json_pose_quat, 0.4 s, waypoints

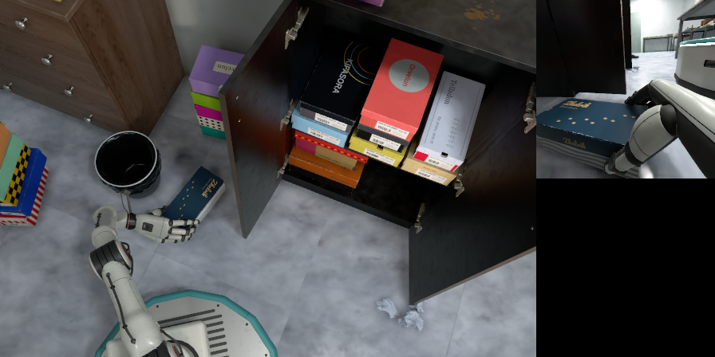R 643 -53 74, 31 -62 -72, -70 -66 27, 125, tips 21 -8 177, 31 143 178, 5 133 179, -18 133 173, -39 137 151. Base. Camera 2 -265 1871, 38 -9 -92, -21 -98 0
{"arm": {"position": [0.643, -0.053, 0.074], "rotation": [0.256, 0.868, -0.323, 0.276], "gripper": 0.125, "thumb": [0.021, -0.008, 0.177], "index": [0.031, 0.143, 0.178], "middle": [0.005, 0.133, 0.179], "ring": [-0.018, 0.133, 0.173], "little": [-0.039, 0.137, 0.151]}, "base": [0.000, 0.000, 0.000]}

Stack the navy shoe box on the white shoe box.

{"arm": {"position": [0.645, -0.052, 0.086], "rotation": [0.251, 0.870, -0.323, 0.276], "gripper": 0.109, "thumb": [0.022, 0.027, 0.180], "index": [0.028, 0.122, 0.183], "middle": [0.006, 0.119, 0.177], "ring": [-0.018, 0.130, 0.173]}}
